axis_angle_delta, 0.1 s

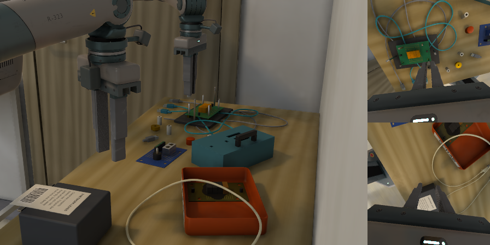R 561 -186 142, -1 0 -100, 89 -46 -1, 42. L 507 393 99, 0 0 -100, -11 -99 0, 13. Base. Camera 944 -843 466, -32 88 -34, 94 35 2

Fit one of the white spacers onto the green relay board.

right position: 0.0 0.0 0.0
left position: 0.0 0.1 -1.8; rotation: -0.24 -0.97 -0.04 0.1; gripper: 0.9
base: 0.0 0.0 0.0
